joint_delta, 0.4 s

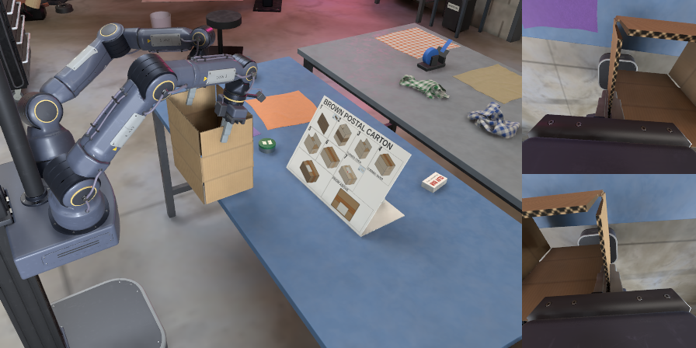R joints -11 44 0 65 -15 93 17, 515 -154 272, -31 0 -95, -1 -100 0, 3. L joints 12 62 65 62 124 -110 -136, 518 109 272, -31 1 -95, -1 -100 0, 3. Torso joints 570. Base. Camera -21 -1268 1083, 41 68 -61, 86 -51 1

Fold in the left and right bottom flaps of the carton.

R498501510501478504442501 L501484474503538526558501 B500500500
